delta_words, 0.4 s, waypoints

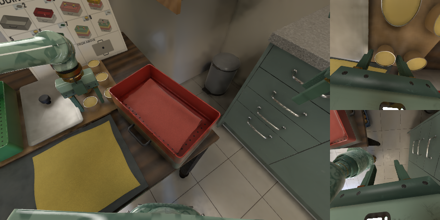R 318 257 217, -12 99 12, 73 1 68, 51. L -272 446 318, 9 98 -16, 85 1 53, 64. Base. Head 2 57. Camera 1248, 0 84 55, 100 0 0

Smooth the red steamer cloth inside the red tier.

R up 97 near 1 tipaway 0 L up 98 away 1 tipaway 0 B500500500
